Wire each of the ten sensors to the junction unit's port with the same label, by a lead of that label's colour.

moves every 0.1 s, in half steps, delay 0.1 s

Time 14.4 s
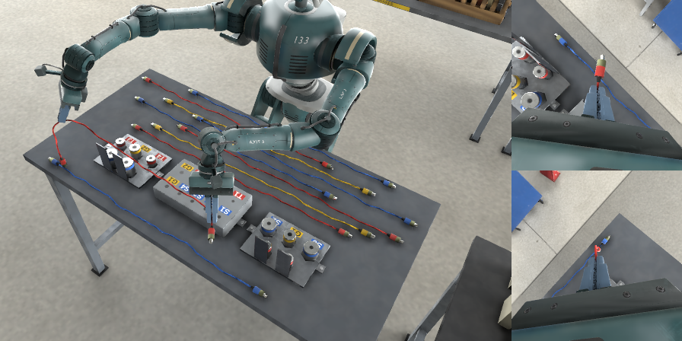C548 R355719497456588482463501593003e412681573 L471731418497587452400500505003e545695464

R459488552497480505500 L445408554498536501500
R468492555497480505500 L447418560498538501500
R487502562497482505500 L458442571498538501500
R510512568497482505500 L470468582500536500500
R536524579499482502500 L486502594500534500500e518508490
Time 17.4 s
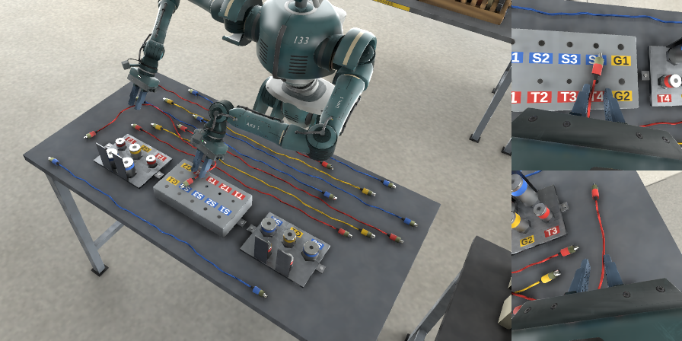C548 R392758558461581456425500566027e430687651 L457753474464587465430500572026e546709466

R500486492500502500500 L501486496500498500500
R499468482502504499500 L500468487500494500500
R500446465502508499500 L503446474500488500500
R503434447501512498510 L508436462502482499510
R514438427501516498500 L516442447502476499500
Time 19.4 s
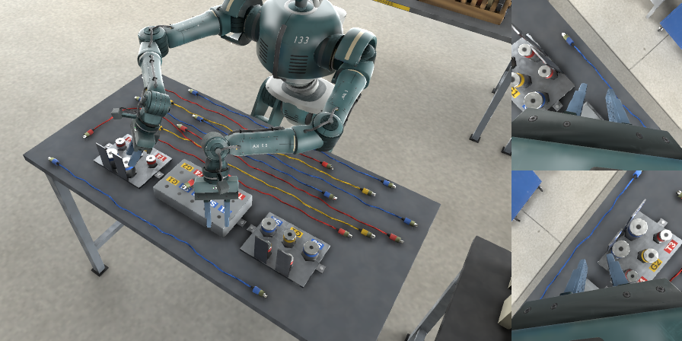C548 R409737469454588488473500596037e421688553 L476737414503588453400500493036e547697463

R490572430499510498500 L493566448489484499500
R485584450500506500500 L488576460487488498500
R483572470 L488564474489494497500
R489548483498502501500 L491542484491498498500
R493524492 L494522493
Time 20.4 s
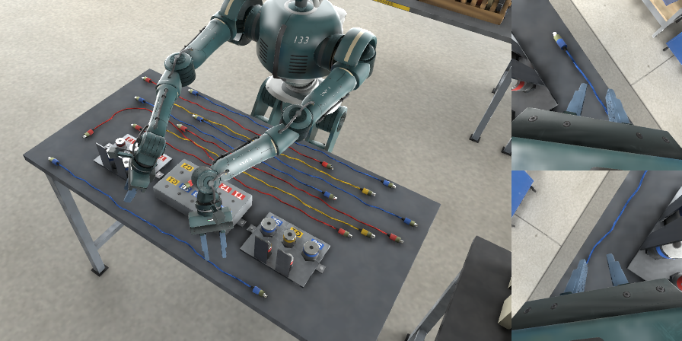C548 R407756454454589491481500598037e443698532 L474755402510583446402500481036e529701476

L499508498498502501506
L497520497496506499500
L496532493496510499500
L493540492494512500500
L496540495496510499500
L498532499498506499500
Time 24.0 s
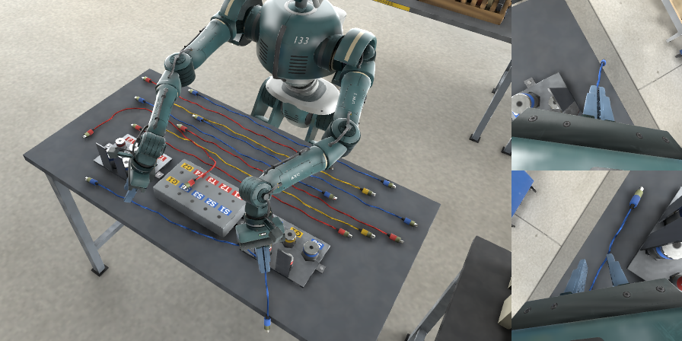C548 R407756454454589491481500598037e443698533 L508742385512589455404500474002e559698458

L581474455499496498500
L575474459500496500500
L555480469498496501500
L534486481e515486494
L518494490
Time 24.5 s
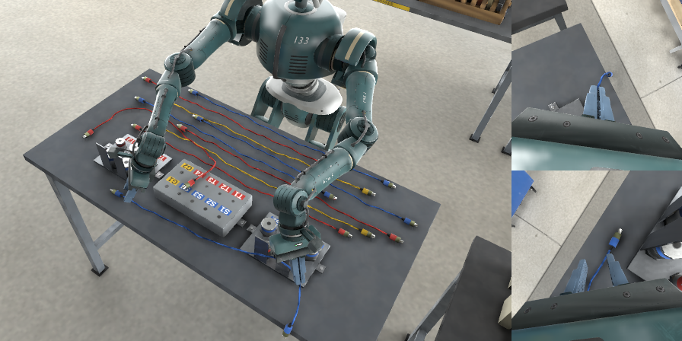C548 R407756454454589491481500598037e443698533 L528736374514588455405500470002e568695456

L507498496
hold
hold
L500500500
hold
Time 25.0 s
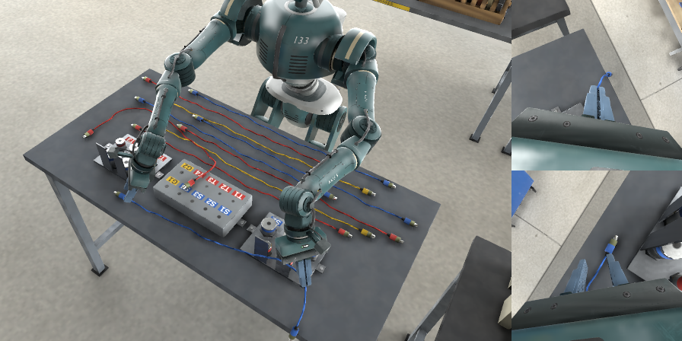C548 R407756454454589491481500598037e443698533 L530735372514588455405500469002e569693456

hold
R500502500
R502510499
R502520501
R505532503501500498500
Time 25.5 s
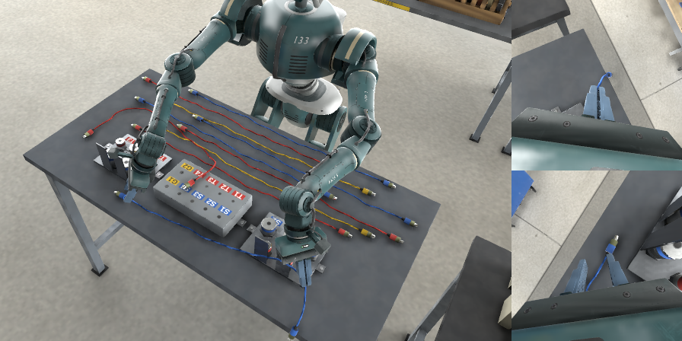C548 R407757454454589491481500598037e443699532 L530735372514588455405500469002e569693456

R505540503
R507540502
R504534501
R500524500
R500514500
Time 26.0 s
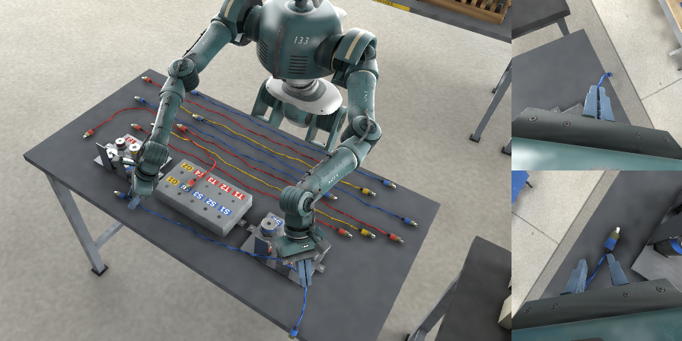C548 R408766454455589492481500598037e446703532 L530735372514588455405500469002e569693456

R500508500
hold
hold
R501506502499498498464
hold
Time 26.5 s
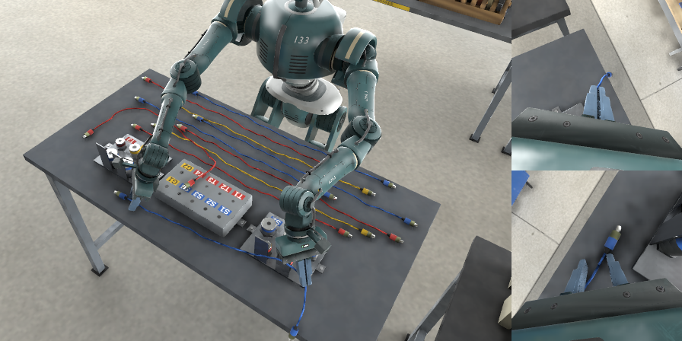C548 R408767454455589491481500598036e447704531 L530735373514588455405500469002e569693456

R501506502502500499500
hold
hold
hold
hold
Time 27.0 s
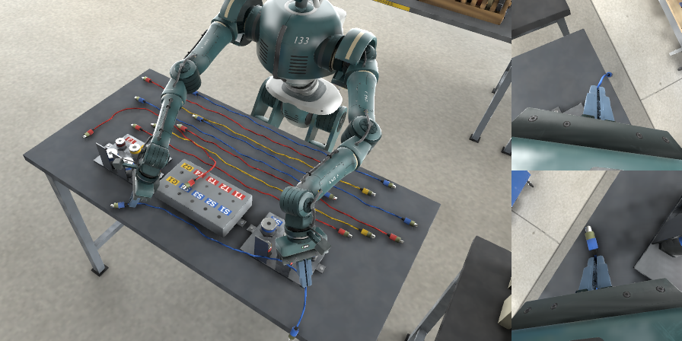C548 R408767454455589491481500598003e447704531 L530735372514588455405500469002e569693456

hold
hold
hold
R499494504 L501494496500502500500
R501478504502496499500 L504486493500506500500
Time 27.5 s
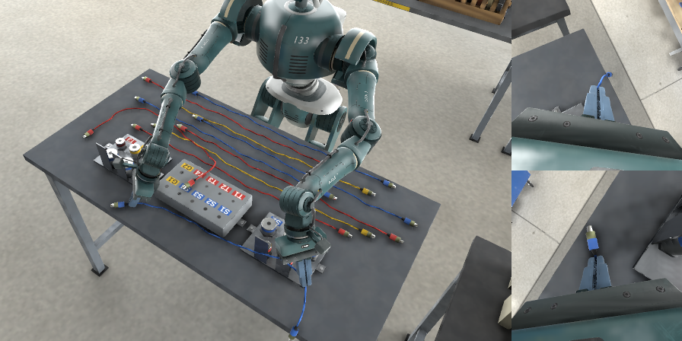C548 R408767454456589491480501598003e447704531 L530735372514588455405500469002e569693456

R506446498501492502500e466466519 L506472486500514500500
R509418495499488502500 L513460480500520500500
R515396494499484502500 L518452476500526500500
R521382492499480502500 L524448476500530500500
R531376491499476504500 L532452480498530501500
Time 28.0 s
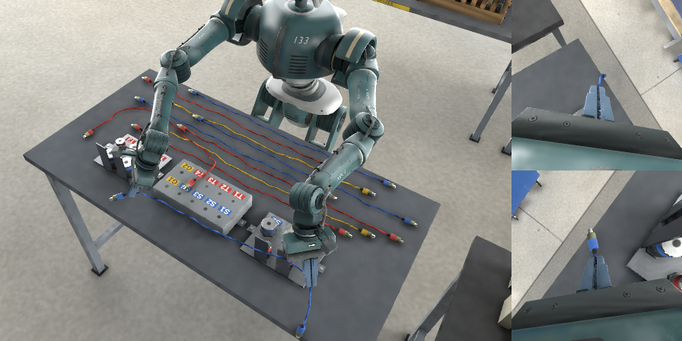C548 R410752453455588487473500596003e438696536 L532727368508588454401500483002e571689455

R541378490499470504500 L540460488496528499500
R553382488499464502500e485438513 L552470499496526499500
R561390488500460500500 L558480512494524502500
R571406493500458500500 L564490525494522502500
R579428499498458501500 L563498536494520502500
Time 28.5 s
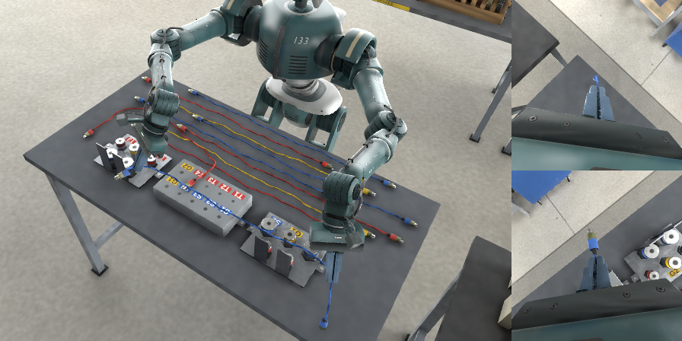C548 R422721451458587474446500584003e433681540 L544718367496586450400500508002e587689455

R589462511498462501500 L560510555496520499500
R599492518500464500500 L557520571498520501500e617512542
R607520524500468500500 L555528586500518500500e616504553
R611540530500470500500 L553536595500516500500
R604558527502472499500 L546548597501516502500
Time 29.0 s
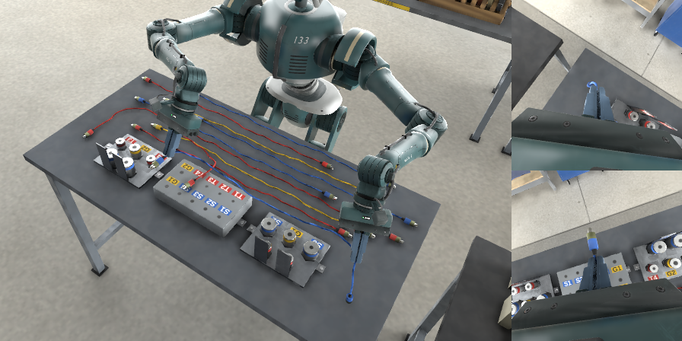C548 R446713454469586460421500561003e430677543 L560721382487584448403500525002e617692464

R593566518502474499500 L538556593499516502500
R580580503502478499500e515532481 L532570586499514502500
R567590493499482498500 L525582582498512501500
R552594491499486498500 L518586576498510501500
R539592492500488500500 L514584569497510503500
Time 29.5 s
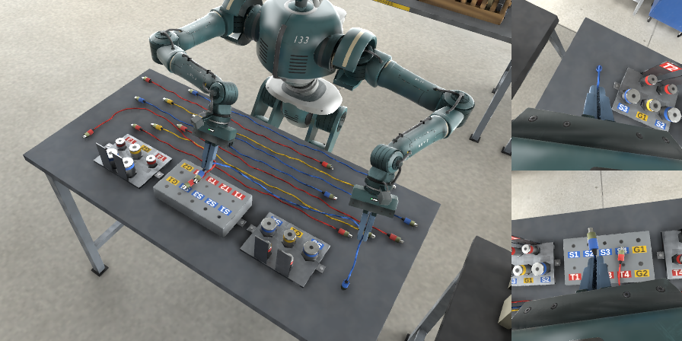C548 R469731458478587455410500543003e432686540 L569736405479583448407500537002e639689482

R529578500 L513574563499508502500
R522566510500496500500 L512562555499508502500
R515552516 L511548545498508501500
R510538518 L508538535
R506524513 L507526523500504500500
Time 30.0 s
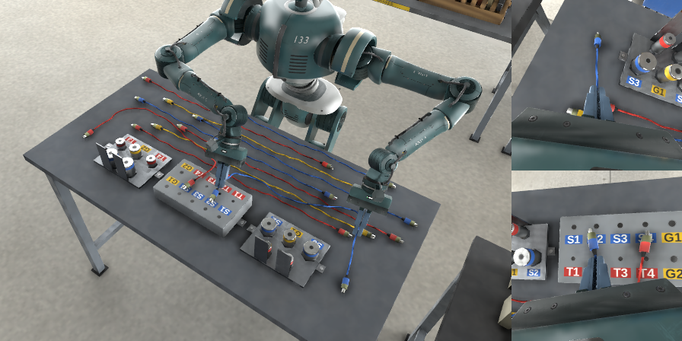C548 R477750459481587454407500538003e435696538 L573754421474581447410500544002e645685490

R505516509500500500523 L505516515500502500524
hold
R501502502 L501502502
hold
hold
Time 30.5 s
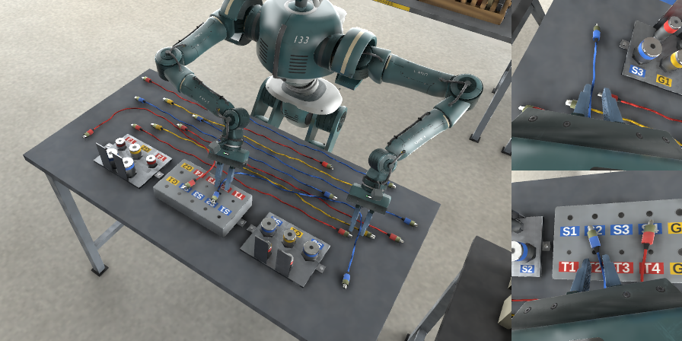C548 R478754461481587454407500537026e435698539 L574758424473581448411500545026e646684491

hold
hold
hold
hold
hold
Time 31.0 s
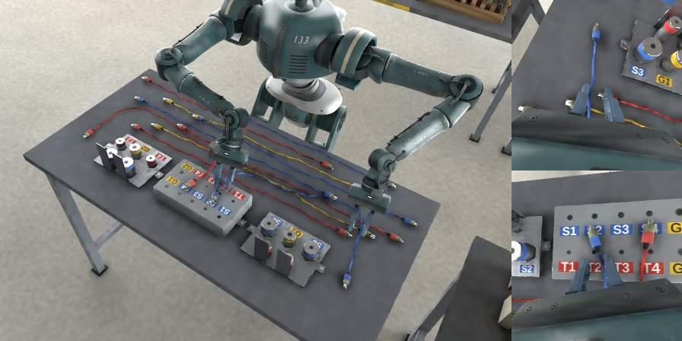C548 R478754461481587454407500537026e435698539 L574758424474581448411500545026e646684491

hold
R500488500 L498494494
R498472501498500501500 L497490488498500501500
R498454501492498502500 L494482473493502504500
R496444501487496504500 L491478455487502506500
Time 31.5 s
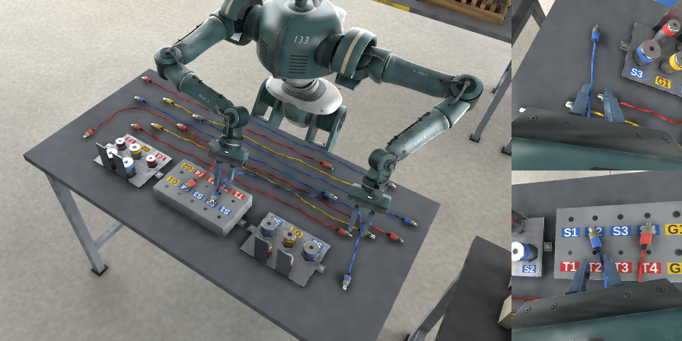C548 R477752461481586453407500537026e434697539 L573757423473581447411500545026e646684491

R494450502478494509500 L488482439484502509500
R494466502470492511500 L486490431480502510500
R496490501468492512500 L486502431480502510500
R498506501470492511500 L486510438482502510500
R498512501478494509500 L490514451488500508500
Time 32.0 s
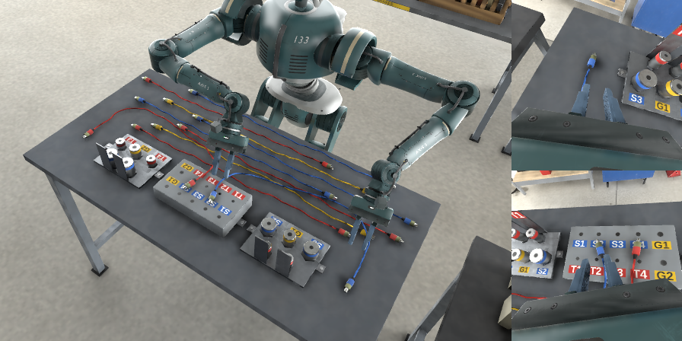C548 R476742461478573435405500532026e429694543 L570754408467570437412500547026e643688487

R500510500487496504500 L495512470493500504500
R498506501494498502500 L498506486496500501500
L500502494
R500502500 L499500498
hold
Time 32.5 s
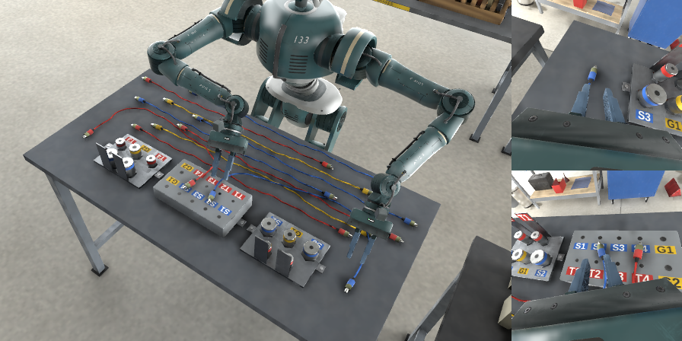C548 R476744461478564427404500529026e428697546 L569756400464564433412500547026e640691483

hold
hold
hold
R493506492500498500500 L495506485500504500500
R488512481500496500500 L491510469500508500500
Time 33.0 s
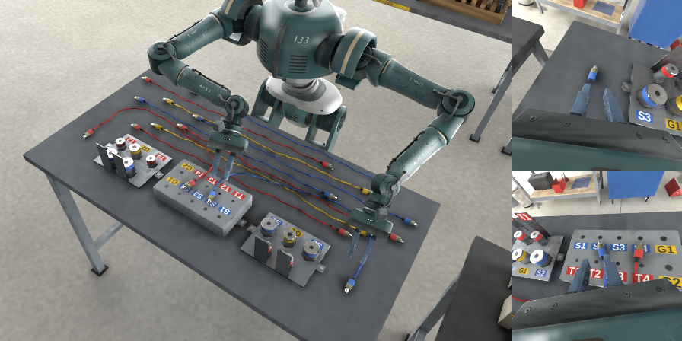C548 R476744461478564427404500529026e428697545 L569756400464564432412500547026e640691483

R481520470500496500500 L488516453500512500500
R479522465500496500500 L485518448500514500500
R480524466500496500500 L486520452500514500500
R484524474500496500500 L489522462500512500500
R491526484 L493524477
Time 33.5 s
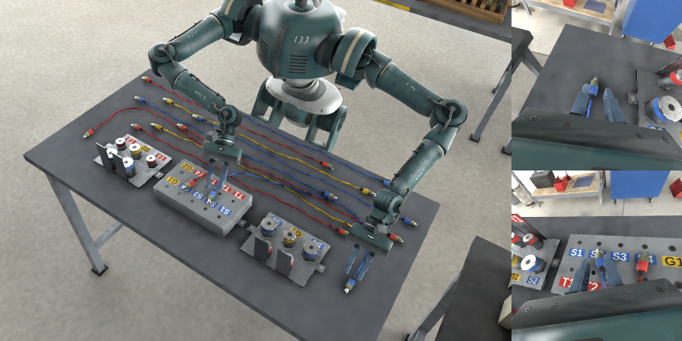C548 R471749453481565426403500525026e429699545 L565761388456564437418500557026e633697476

R496526493500498500500 L497526490
R499524498 L499524498
R499518498 L499520498
R499512498 L499510498
L499510498
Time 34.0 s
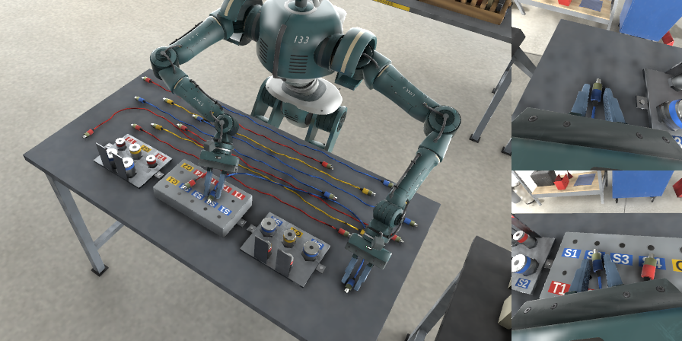C548 R470754452481564426403500524026e429702545 L564765386455564438419500558026e631699475

hold
R500510500502500499474 L499510498501500498474
hold
hold
hold
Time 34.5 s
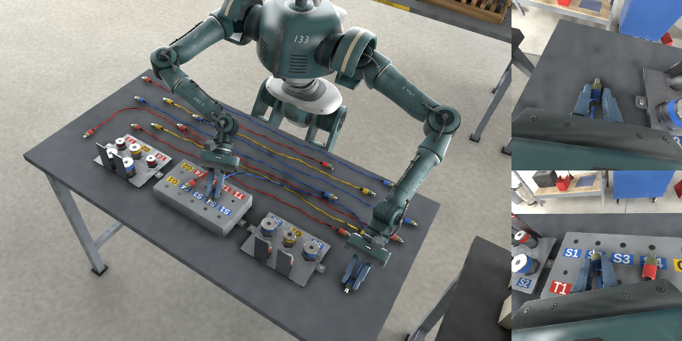C548 R471754452482564425403501524017e429702545 L564765387455564438419499559017e631699474

hold
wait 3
R498506499e503494495 L505506496
R498496499e501482496 L505496496e497482497
R498480499e501470498 L503480497e497468497
R498460499e502458499 L501458498e500456500
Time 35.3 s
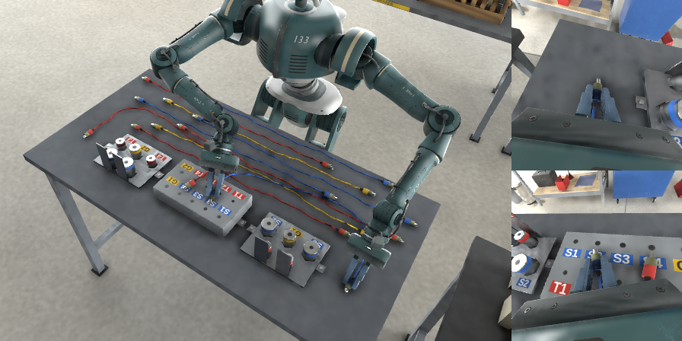C548 R471754452482564426403500524016e429701545 L564765386455565438419500558016e631698474

R501446502e500450500 L501446502e502450501
R501444502e500448500 L501444502e502450501
R500448500e500450500 L500450500e502452501
R499452498e500452500 L500452500e500452500
R500454500e500454500 L500452500e500452500
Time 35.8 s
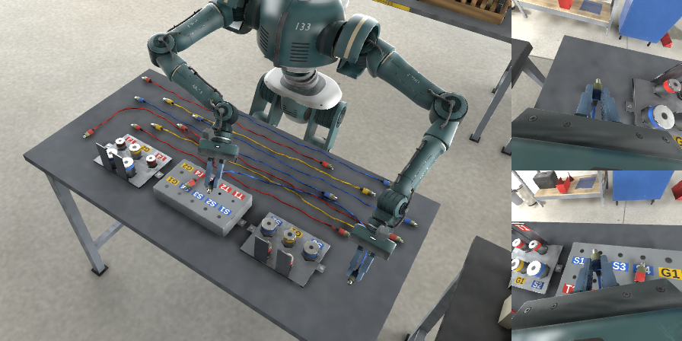C548 R470741452482564426403500524016e429688545 L564753386456565438419500558016e631686474

R500454500e500454500 L500452500e500454500
R500454500e500454500 L500454500e500454500
R500454500e500454500 L500456500e500454500
R500458500e500456500 L500460500e499456498
R500468500e502464499 L500468500e498462499
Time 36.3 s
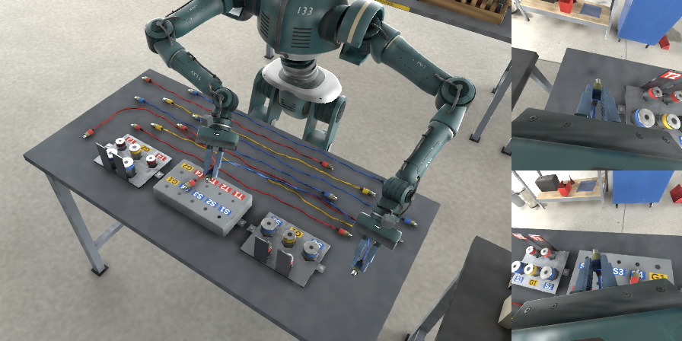C548 R470729451482564426403500524016e429676545 L565740386456565438419500558016e631673474

R500482500e502476499 L500480500e498474499
hold
hold
hold
L500498500
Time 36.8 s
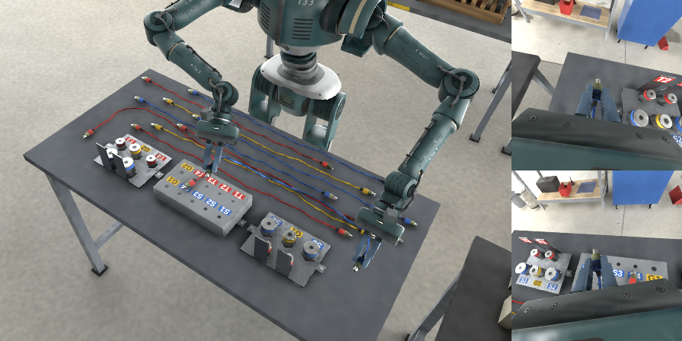C548 R470725451482565426403500524016e429671545 L564736386456565438419500558016e630668474

hold
R500498500504504499500 L499498498502496499500
R499494498510510497500 L498496499508492498500
R500490494517520493500 L495492497519484492500
R502486491528530488500 L493486496527474486500
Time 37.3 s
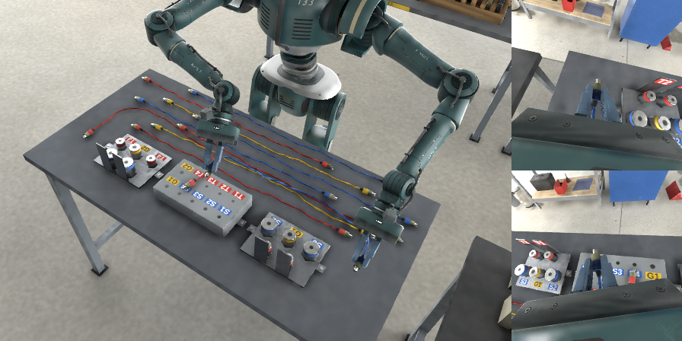C548 R470724451479568430404501529016e430670544 L564735386459568439416499555016e630668474

R504482493534540481500 L489482497535466483500
R503478495536544481500 L489478499537462483500
R496474501531546478500 L485468505536460489500
R486464508520550475500 L476456511532456497500
R474456516509554474500 L470448517528454504500
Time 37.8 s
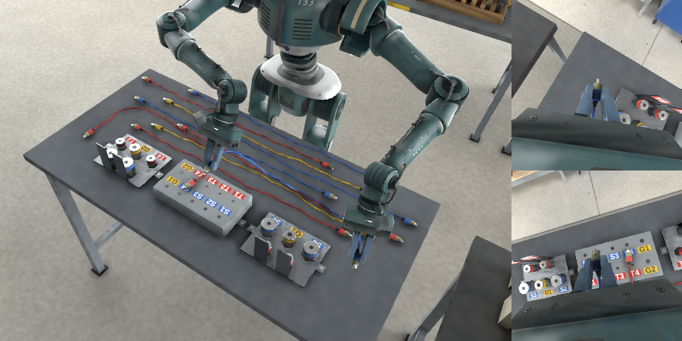C548 R470718450472588461422503562016e441665533 L561729386485588455403496526016e620668467

R466452520505556474500 L466440520526452509500
R465452521502556472500 L467440522524452510500
R465450521500558473500 L465438521524450510500
R465450521501558475500 L463438522524450512500e459474481
R465450521501558475500 L461436522522452512500
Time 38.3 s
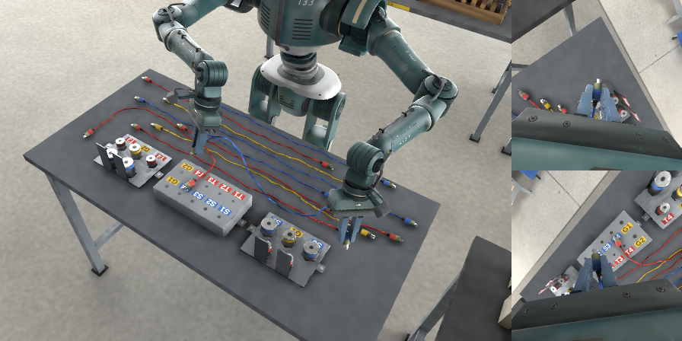C548 R462706455480595477465515592016e439662535 L552714392493596472403488481016e610665461

R465450521501558475500 L463438523522452512500
R466450520500556473500 L461438524524452512500
R466450519502556472500e483480513 L461438522524450512500
R468450518502558472500e483480513 L461436522522450512500
R468450518501558475500 L461436522522452510500
